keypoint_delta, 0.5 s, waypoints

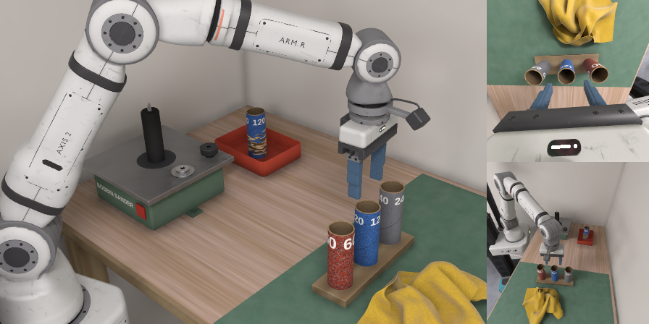R 173 593 953, -1 100 0, -63 0 -78, 62. Camera 773, -3 50 87, 100 6 0

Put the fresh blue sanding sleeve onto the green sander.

R503531501498500496506500501
